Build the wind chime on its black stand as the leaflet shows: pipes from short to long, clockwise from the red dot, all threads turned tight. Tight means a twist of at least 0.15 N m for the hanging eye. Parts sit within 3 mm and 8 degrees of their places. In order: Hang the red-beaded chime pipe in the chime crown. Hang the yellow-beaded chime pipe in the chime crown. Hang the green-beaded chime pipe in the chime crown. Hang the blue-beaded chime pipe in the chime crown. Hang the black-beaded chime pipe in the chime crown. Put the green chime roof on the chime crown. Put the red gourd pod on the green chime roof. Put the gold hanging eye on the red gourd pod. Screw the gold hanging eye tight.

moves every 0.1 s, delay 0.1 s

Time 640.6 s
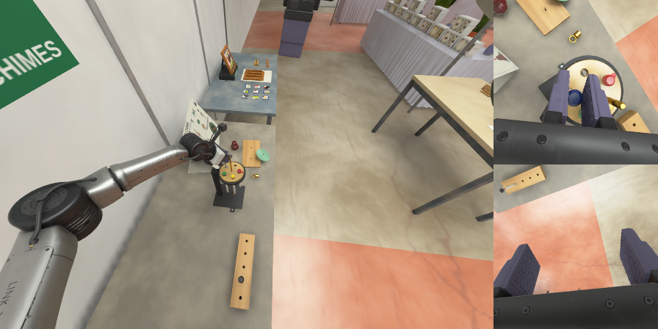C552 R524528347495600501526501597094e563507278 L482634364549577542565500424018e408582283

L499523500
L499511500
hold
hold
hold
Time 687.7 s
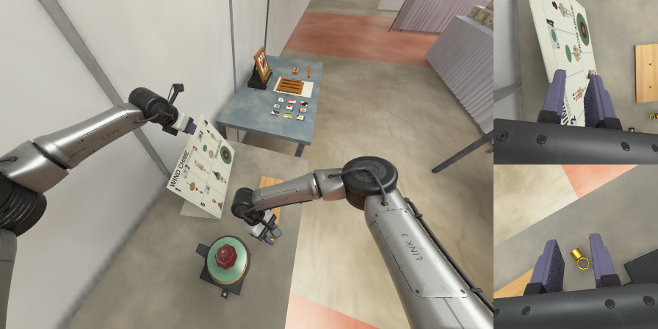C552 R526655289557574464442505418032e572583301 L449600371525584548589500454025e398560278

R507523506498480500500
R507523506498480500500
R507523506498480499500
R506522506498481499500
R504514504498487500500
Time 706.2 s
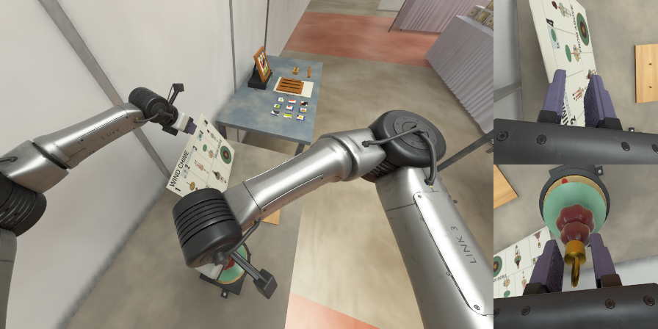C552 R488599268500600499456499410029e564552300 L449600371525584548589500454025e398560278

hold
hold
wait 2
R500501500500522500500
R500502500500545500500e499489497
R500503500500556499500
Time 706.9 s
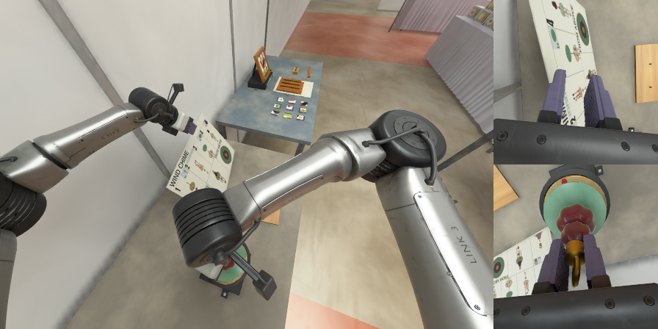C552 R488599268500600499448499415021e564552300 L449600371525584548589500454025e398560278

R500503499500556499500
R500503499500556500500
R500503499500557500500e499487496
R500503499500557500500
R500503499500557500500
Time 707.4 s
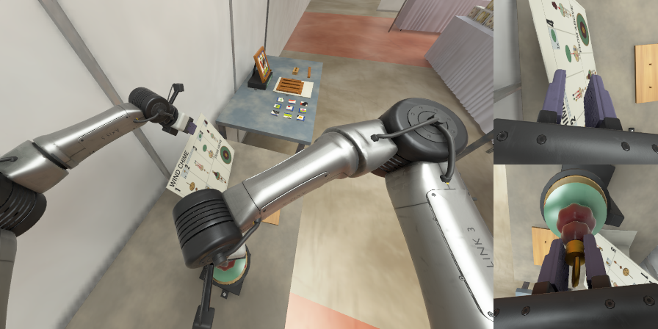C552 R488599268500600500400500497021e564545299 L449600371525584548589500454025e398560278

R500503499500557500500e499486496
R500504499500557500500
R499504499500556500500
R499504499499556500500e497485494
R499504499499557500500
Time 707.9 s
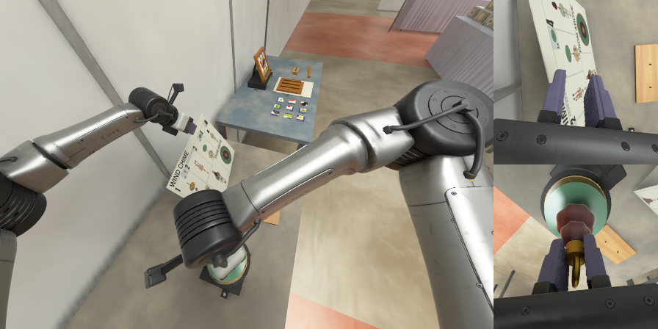C552 R488600268500600500444500583021e563538296 L449600371525584548589500454025e397560278

R499504500500557500500
R499504500500557500500
R499504500500557500500
R499504500500557500500e495482491
R499504500500557500500e494480490
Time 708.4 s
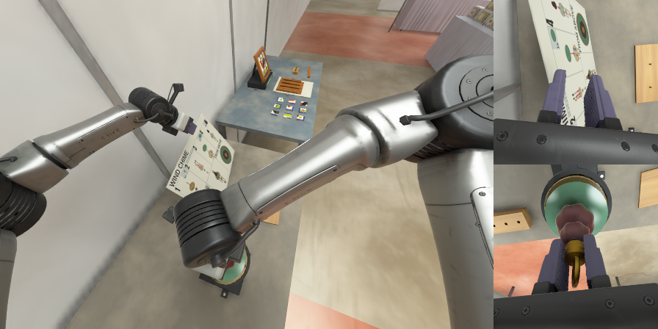C552 R488600268500600500540500592021e562529293 L449600371525584548589500454025e397560278

R499504500500557500500e494481490
R499504500499556500500e493482489
R499504500499556500500
R500504500500557500500
R500504500500557499500
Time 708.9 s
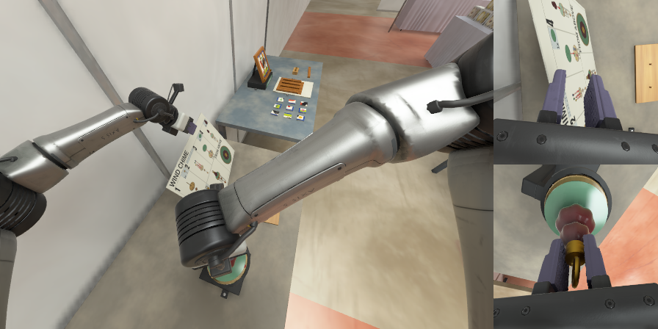C552 R488600268500600500599500517021e560519287 L449600371525584548589500454025e397560278

R500504500500557499500
R500504500500557500500
R500504500500557500500
R500504499500556499500e480471471
R500504499500553499514e470462457
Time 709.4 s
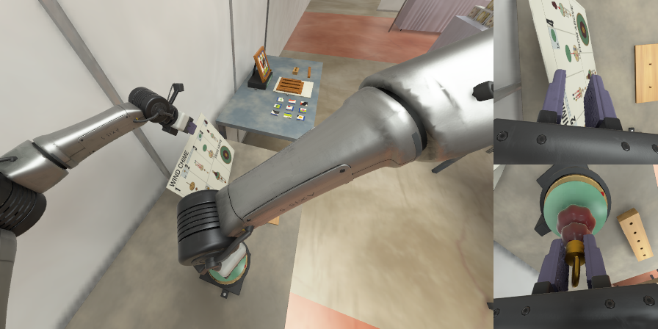C552 R488600268500600500567500426021e556508279 L449600371525584548589500454025e398560278

R500504500500535500500e475471465
Re487488484
hold
hold
hold
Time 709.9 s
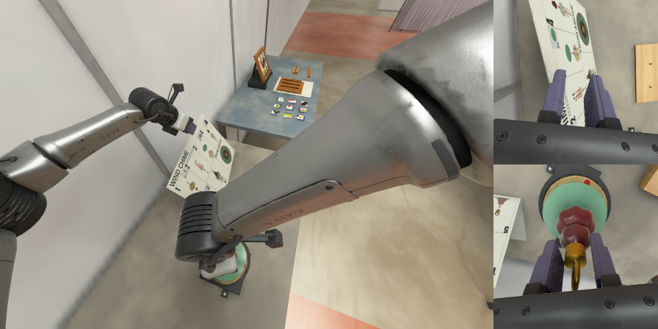C552 R488601268500600500523500403035e548498267 L449600371525584548589500454025e398560278

hold
hold
R500500500500478500500e501501501
R500499500500456500500
R500499500500445500500
R500500500500444500500e519525530
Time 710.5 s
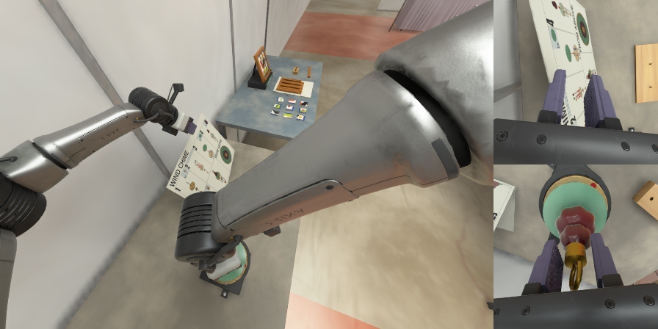C552 R488600268500600500550500413035e549499268 L449600371525584548589500454025e398560278

R500500500500444500500
R500500500500444500500
R500500500500445500500
R500500500500445500500
R500500501500444500500
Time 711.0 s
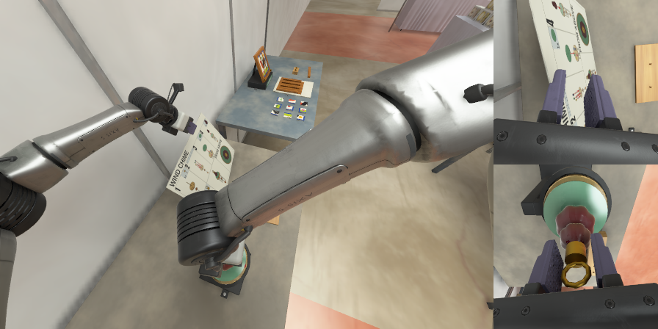C552 R488600268500600500600500495035e557511282 L449600371525584548589500454025e398560278

R500500500500444501500
R500500500500444501500e507519513
R500500500500444500500
R500500500500444500500
R500500500500444500500
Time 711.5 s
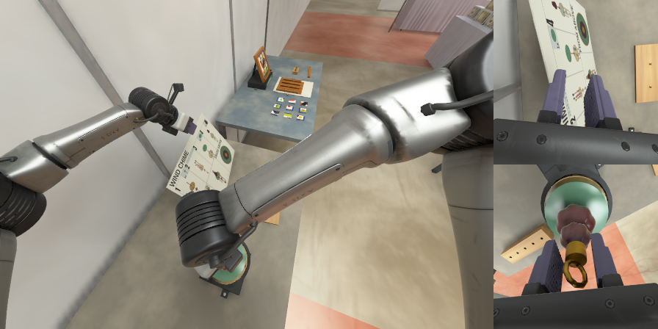C552 R488600268500600500559500581035e561522289 L449600371525584548589500454025e398560278

R500500500500444500500e504517509
R500500500500444500500
R500500500500444500500
R500500500500444500500
R500500500500444500500e502515506
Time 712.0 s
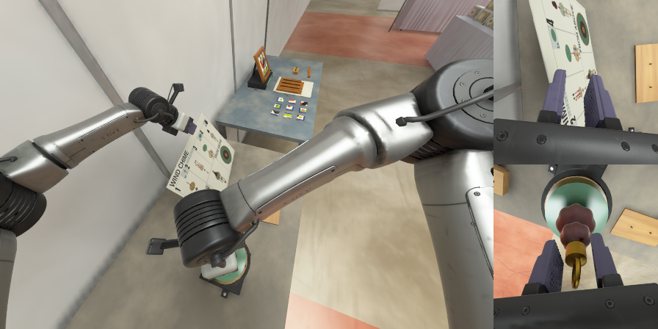C552 R488600268500600500464500593035e563532294 L449600371525584548589500454025e398560278

R500500500500444500500
R500500500500444500500
R500500500500444500500e501514505
R500500500500444500500
R500500500500444500500
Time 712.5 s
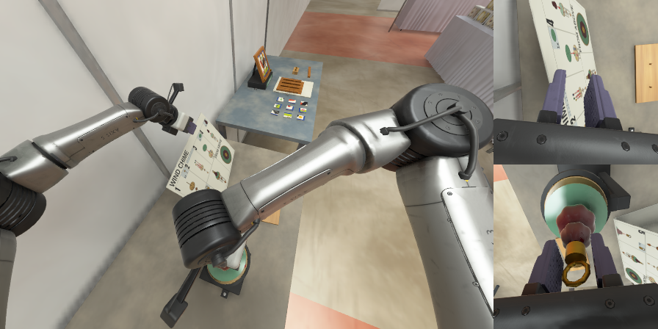C552 R488600268500600500402500521035e563540297 L449600371525584548589500454025e398560278

R500500500500444500500e500513504
R500499500500444500500
R500500500500444500500
R499500500500444500500
R500500500500444500500e499510502
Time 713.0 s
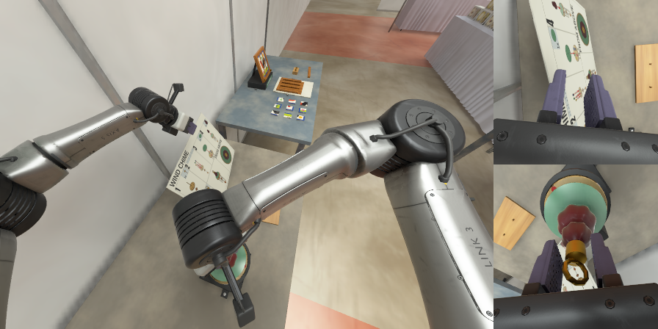C552 R488600268500600500429500429035e564547299 L449600371525584548589500454025e398560278

R500500500500448500500
R500500500500466500500
hold
R500500500500498500500
R500500500500500500477
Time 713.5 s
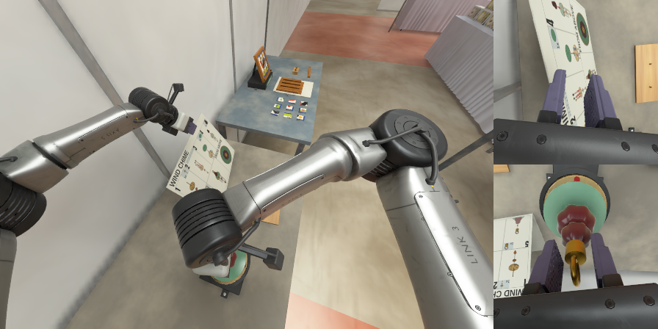C552 R488599268500600500492500400035e563551300 L449600371525584548589500454025e398560278

hold
hold
hold
hold
hold
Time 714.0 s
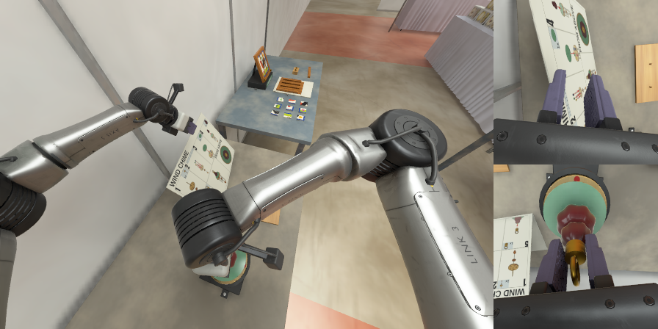C552 R488599268500600500492500400022e563551300 L449600371525584548589500454025e398560278

hold
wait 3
R500501500500522500500
R500502500500544500500
R500502500500555500500e500488497
R500503500500556500500
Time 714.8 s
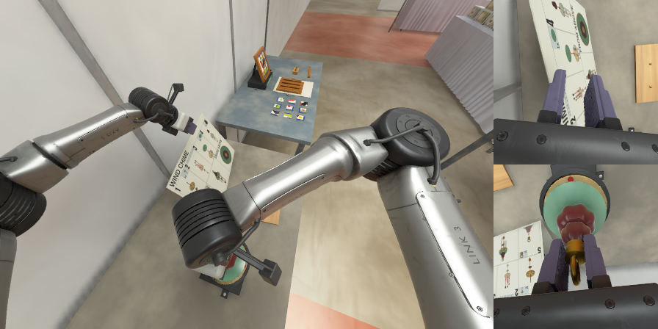C552 R488599268500600500463500407021e563550300 L449600371525584548589500454025e398560278

R500503500500556500500
R500503499500556500500e500487497
R500503499500556500500
R500503499499556500500
R500503499499556500500e500487496
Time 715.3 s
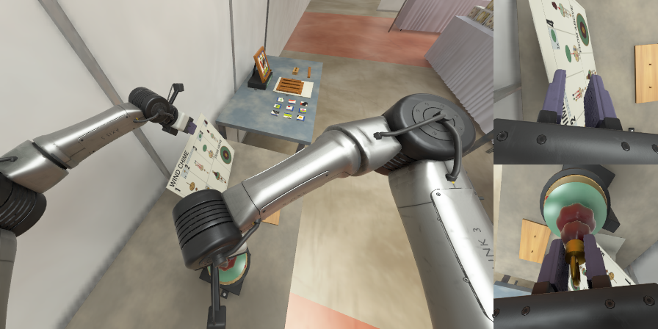C552 R488600268500600500402500479021e564543298 L449600371525584548589500454025e398560278

R500503499500556500500
R500503499500555500500
R499503499500555500500e498486495
R499503499500556500500
R499503499499556500500
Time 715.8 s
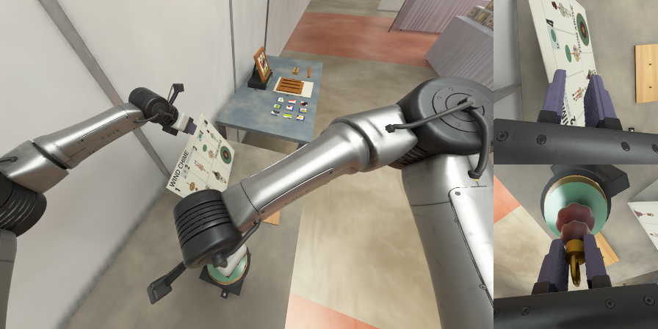C552 R488600268500600500429500570021e563536296 L449600371525584548589500454025e397560278

R499503500499556500500e497484493
R499503500500556500500
R499503500500556500500
R499503500500556500500
R499503500500556500500e494481490
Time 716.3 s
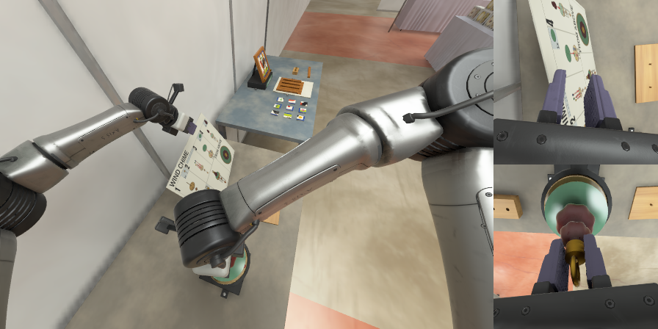C552 R488600268500600500519500598021e562528292 L449600371525584548589500454025e397560278

R499503500500556500500
R499503500500555500500
R499503500500555500500e492481487
R500503500500556500500
R500503500500556500500
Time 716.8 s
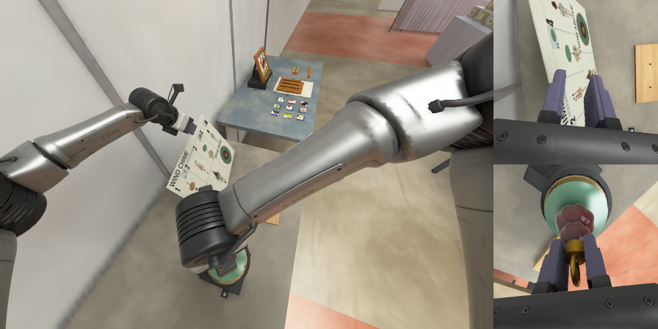C552 R488600268500600500592500538021e559518286 L449601371525584548589500454025e397560278

R500503500500556500500
R500504500499556500500e487478481
R500504500499556500500e486477479
R500504500500556499500
R500504500500555499500
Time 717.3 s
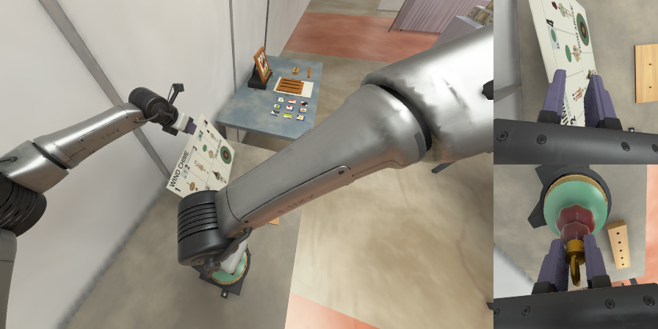C552 R488600268499600500583500444021e555506277 L449600371525584548589500454025e398560278

R500504500500552499514e477475468
R500503500500534500500e481481473
hold
R500503500500502500500
R500502500
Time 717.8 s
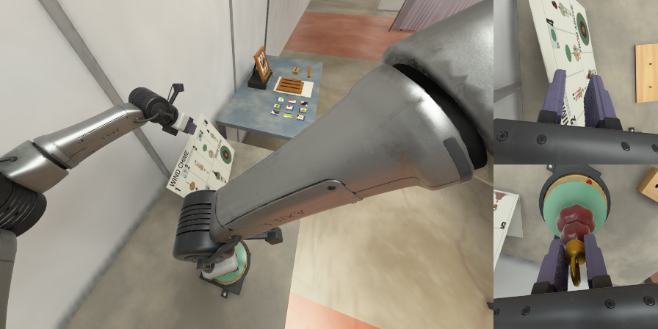C552 R488600268500600500528500404026e547497266 L449600371525584548589500454025e398560278

hold
hold
hold
R500500500500478500500
R500500500500456500500
R501500501500445500500
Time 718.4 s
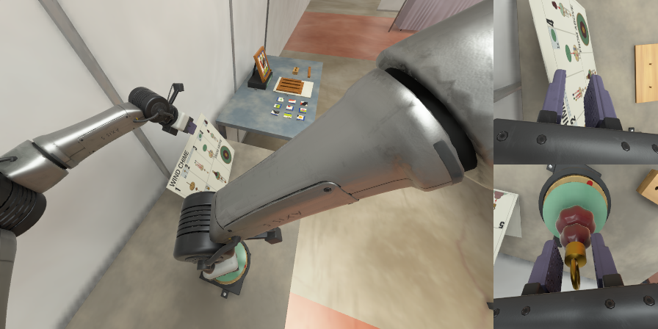C552 R488600268500600500537500407035e548498267 L449600371525584548589500454025e398560278

R500500501500444500500
R500500500500444500500
R500500500500444500500
R500500500500444501500
R500500500500444501500
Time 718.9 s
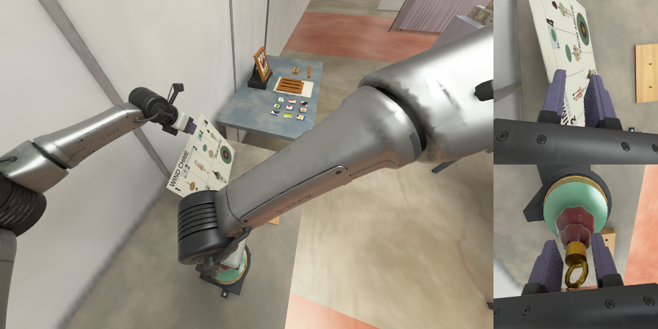C552 R488600268500600500598500480035e556509280 L449600371525584548589500454025e398560278

R500500500500444500500
R500500500500445500500
R500500500500445500500e506518512
R500500500500444500500
R500500500500444500500
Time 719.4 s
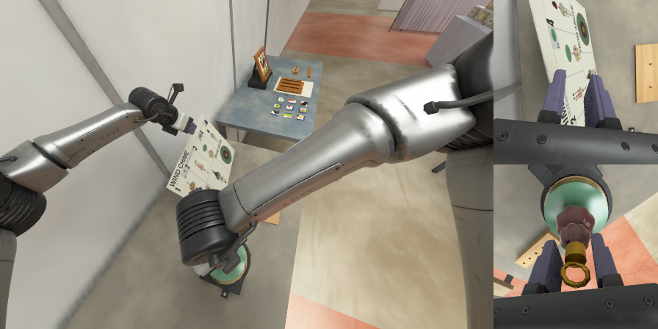C552 R488600268500600500570500571035e560521288 L449600371525584548589500454025e398560278

R500500500500444501500
R500500500500444501500e504517509
R500500500500444500500
R500500500500444500500
R500500500500444500500
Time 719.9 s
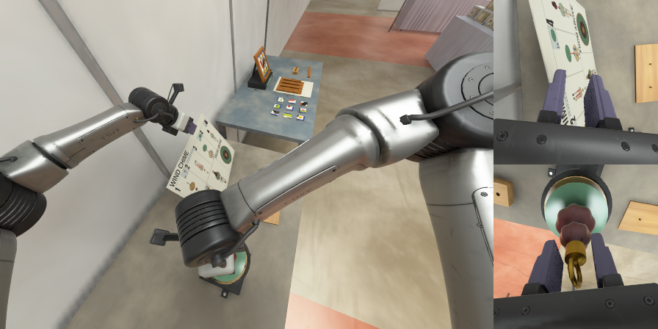C552 R488600268500600500478500598035e562530293 L449600371525584548589500454025e398560278

R500500500500444500500e502515506
R500500500500444500500
R500500500500444500500
R500500500500444500500e501514505
R500500500500444500500
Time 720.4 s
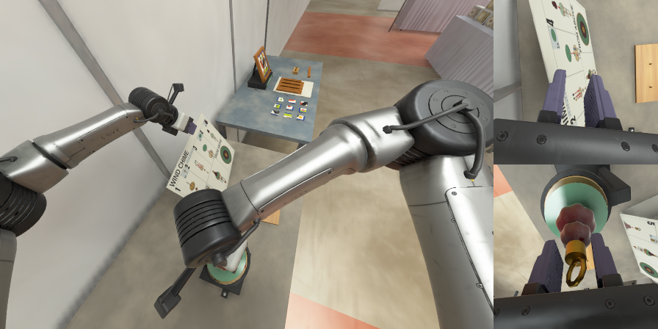C552 R488600268500600500406500535035e564539297 L449600371525584548589500454025e398560278

R500500500500444500500
R500501500500444500500e501513504
R500500500500444500500
R500500500500444500500
R500500500500444500500e499512503
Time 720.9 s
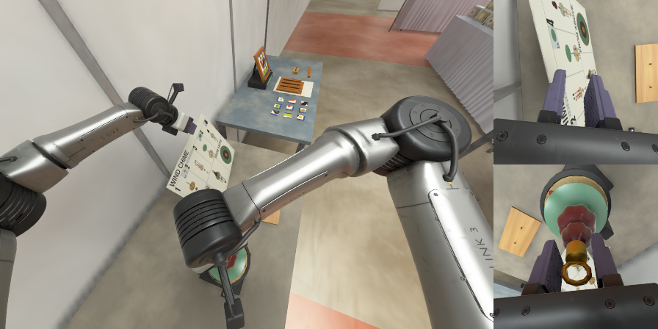C552 R489600268500600500420500440035e564546299 L449600371525584548589500454025e398560278

R500500500500444500500
R500499500500448500500
R500500500500466500500
hold
hold
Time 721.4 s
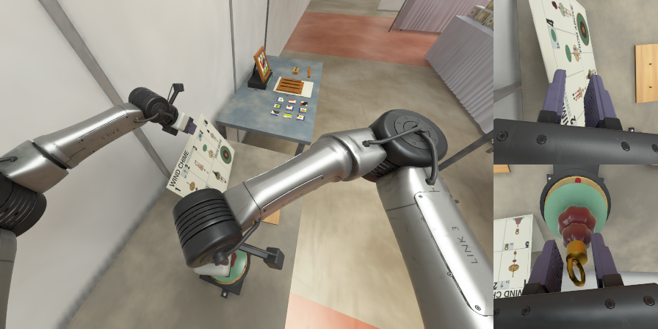C552 R489600268500600500495500400035e564552300 L449600371525584548589500454025e398560278

R500500500500500500477
hold
hold
hold
hold
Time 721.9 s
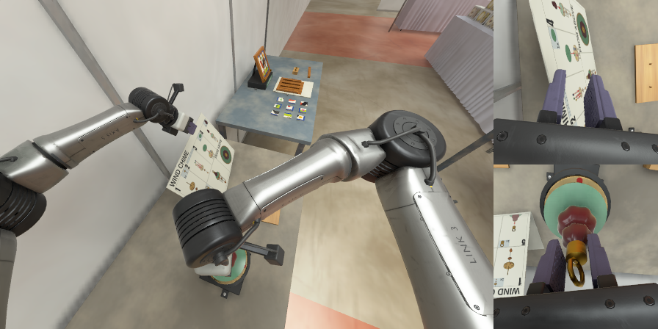C552 R489600268500600500497500400023e564552300 L449600371525584548589500454025e398560278

hold
hold
hold
R500501500500523500500e501494499
R500502500500546500500
R500503500500557500500e501486497
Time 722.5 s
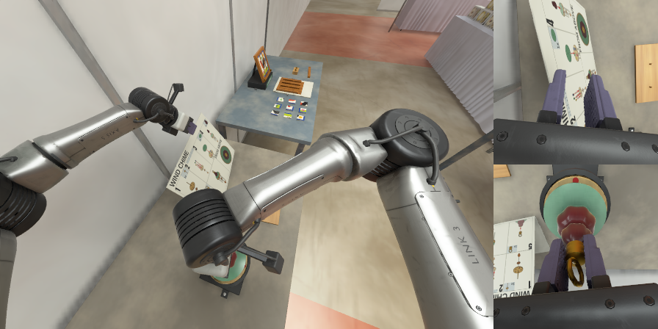C552 R489600268500600500476500403021e564551300 L449600371525584548589500454025e398560278

R500503500500558500500
R500503500500558500500
R500503500500558500500
R500503501500558500500e499487496
R501503501500558500500
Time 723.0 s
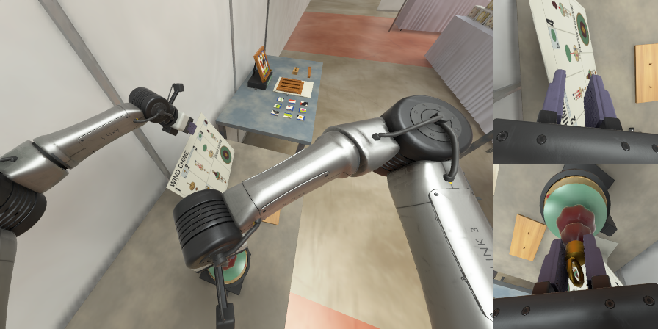C552 R488600268500600500405500469021e564545299 L449600371525584548589500454025e398560278

R501503501500558500500
R501503501500558500500e499486495
R501503500500558500500
R501503500500558500500
R501503500499558499500e498485494
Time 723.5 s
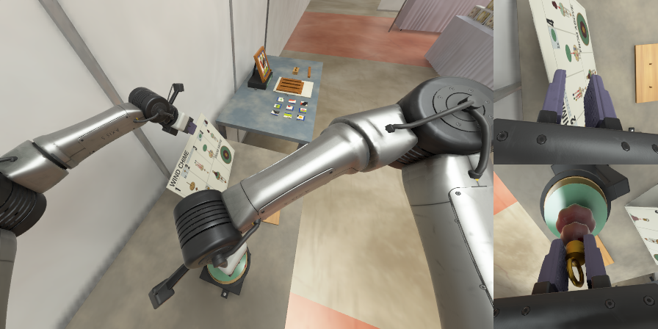C552 R488600268500600500424500565021e563537296 L449600371525584548589500454025e398560278

R501503500499558499500
R501503500500558500500
R501503500500558500500e497482492
R501503500500558499500
R501503500500558499500
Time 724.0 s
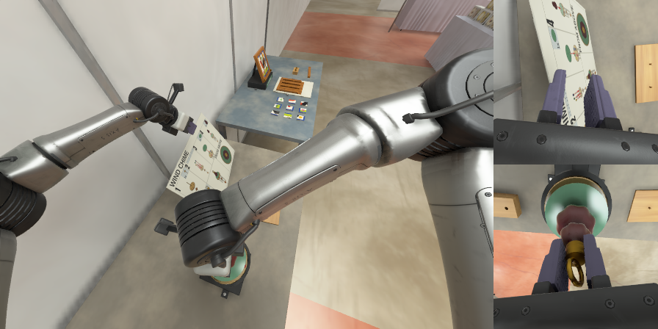C552 R488600268499600500516500599021e562529293 L449600371525584548589500454025e398560278

R501503500500558499500
R501503500500558500500e494480488
R501503500500558500500
R501503500500558500500
R501503500500558499500e490478484
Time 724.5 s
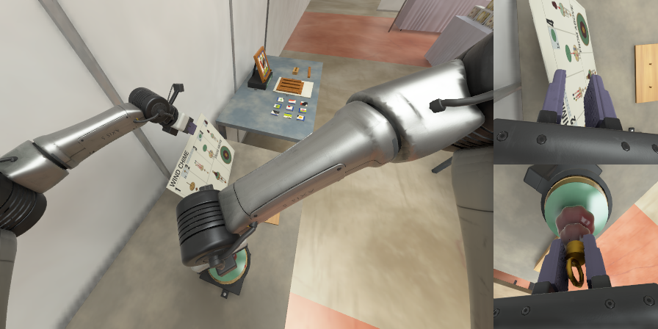C552 R488600268499600500593501537021e560519287 L449600371525584548589500454025e398560278

R501503500500554499514
R501503500500535499500
R501503500500515500500
hold
hold
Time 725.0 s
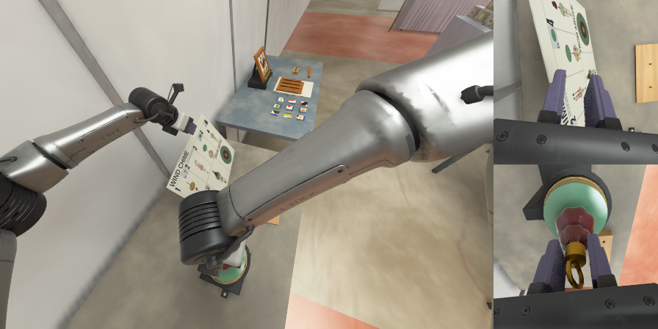C552 R489601268500600500597500475032e557511281 L449600371525584548589500454025e398560278

hold
hold
hold
R500500500500478500500
R500500499500457500500
R500500500500447500500
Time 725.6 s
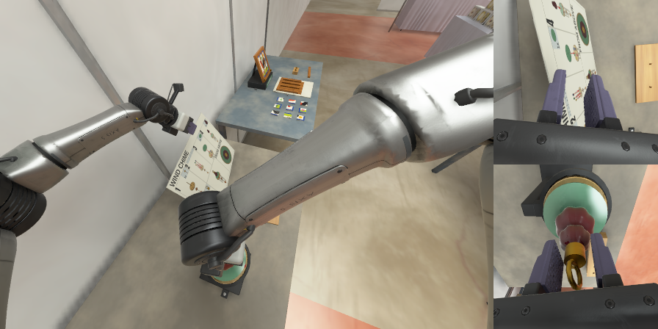C552 R489601268500600500600500495035e557512282 L449600371525584548589500454025e398560278

R500500500500447500500
R499500500500446500500e505518512
R499500500500446500500
R500500500500446500500
R500500500500447500500
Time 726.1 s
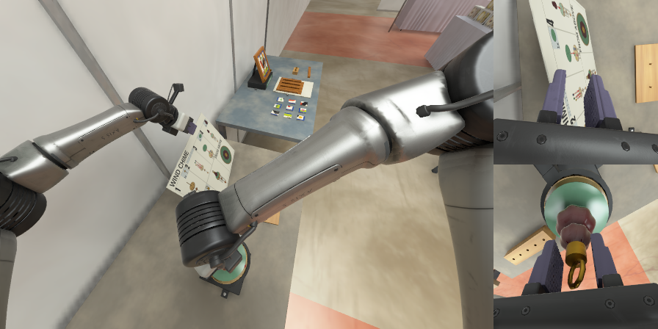C552 R488601268500600500562500578035e561522289 L449600371525584548589500454025e398560278

R500500500500446500500e504517509
R500500500500446500500
R500500500500446500500
R500500500500446500500
R500500500500446500500e502514506
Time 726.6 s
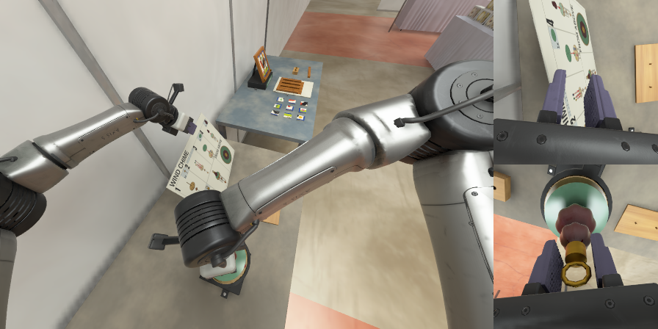C552 R488600268500600500472500596035e563532294 L449600371525584548589500454025e398560278

R500500500500447500500
R500499500500447500500
R500500500500446500500e501514505
R500500500500446500500
R500500500500446500500
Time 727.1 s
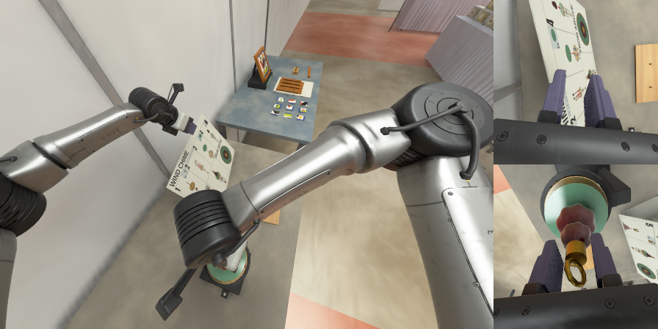C552 R488600268500600500405500532035e563539297 L449600371525584548589500454025e398560278

R499500500500446500500
R499500500500450500500e500510503
R500500500500467500500
hold
R500500500
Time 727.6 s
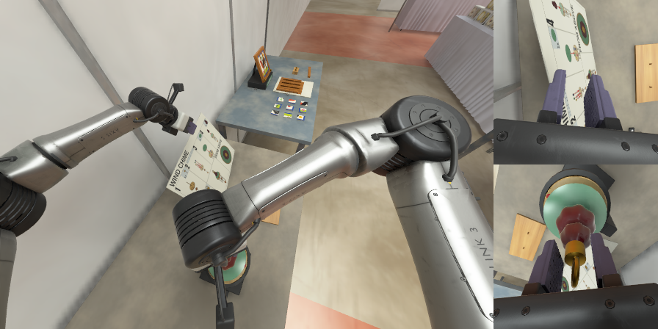C552 R488600268500600500409500458035e564545299 L449600371525584548589500454025e398560278

R500500500500500500477
hold
R500500500
hold
hold
hold
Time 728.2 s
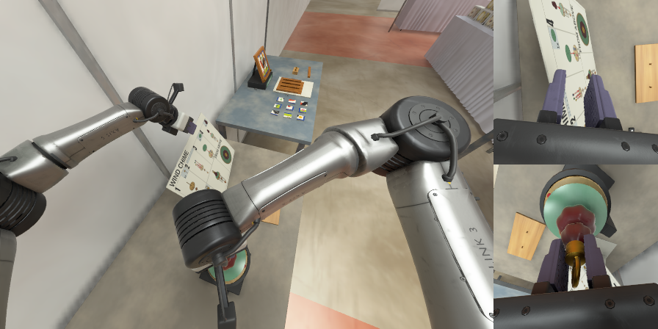C552 R488600268500600500410500457021e564545299 L449600371525584548589500454025e398560278

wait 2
R500501500500523500500
R500502500500545500500
R500502500500557500500e499487496
R500503500500557500500
R500503500500557500500
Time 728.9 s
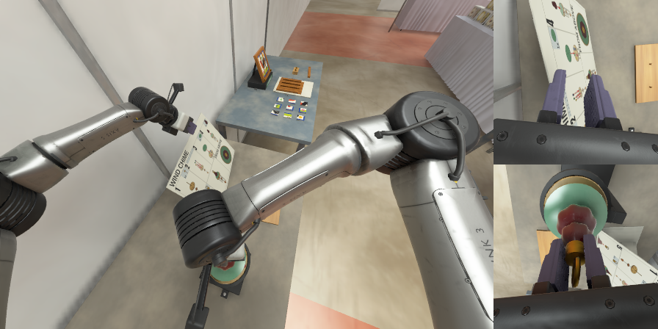C552 R488600268500600500400500506021e563542298 L449600371525584548589500454025e398560278

R500503500500558500500e498485495
R500503500500558500500
R500503500500557500500
R500503500500557500500e497484493
R500503500500557500500
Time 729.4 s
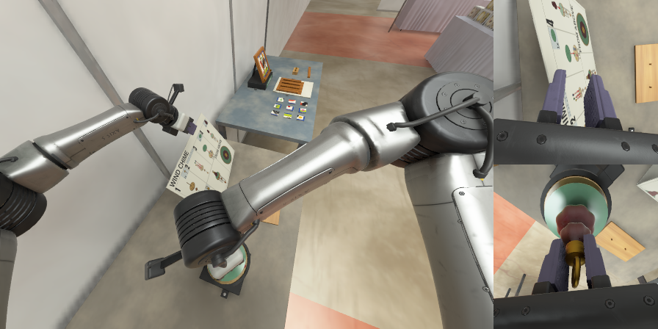C552 R488600268500600500453500588021e563535295 L449601371525584548589500454025e398560278

R500503500500558500500
R500503500500558500500e495483491
R500503500500557500500
R500503500500557500500
R500503500500558500500e493481489
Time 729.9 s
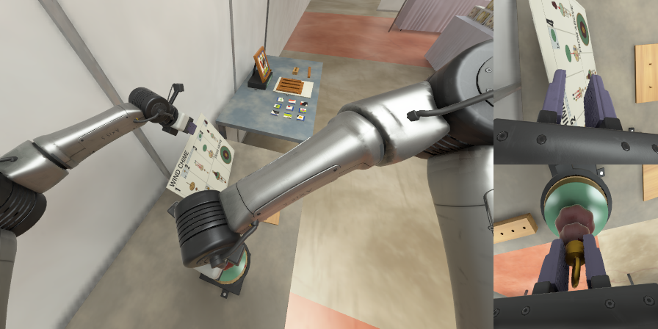C552 R488600268500600500549500587020e561525291 L449600371525584548589500454025e398560278

R500503500500558500500
R500503500500557500500
R500503500499557500500e490479484
R500503500499558500500
R500503500500558500500
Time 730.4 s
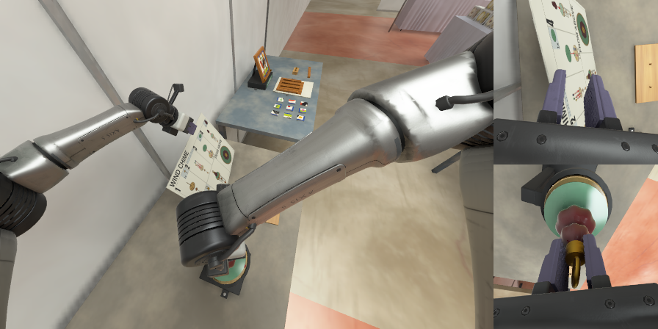C552 R488600268500600500600500504021e558515284 L449600371525584548589500454025e398560278

R500503500500557499500
R500503500500557499500
R500503500500557500500
R500503499500554500514e477474468
R500503500500535500500e480480473
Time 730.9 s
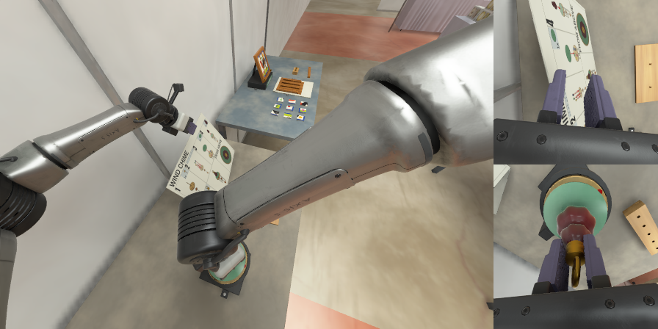C552 R488600268500600500556500417021e552503274 L449600371525584548589500454025e398560278

R500503500500515500500
hold
hold
hold
hold
